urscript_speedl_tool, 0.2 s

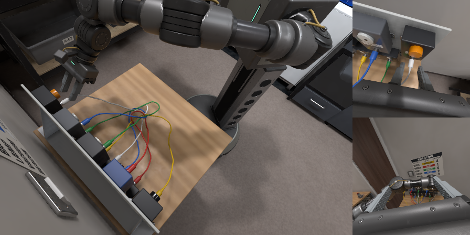R 22 155 672, -36 7 -93, -93 8 37, 110. L -270 543 373, -43 77 -47, -74 -1 67, 34. Base. Camera 699, 12 86 49, 99 -14 0

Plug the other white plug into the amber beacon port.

speedl(in_tool([0.000, 0.000, 0.000, 0.00, 0.00, 0.00]), a=5) # right
rq_move(0) # right
speedl(in_tool([-0.054, 0.003, -0.193, 0.00, 0.00, 0.00]), a=5) # left
rq_move(177) # left
set_base([0.000, 0.000, 0.00])
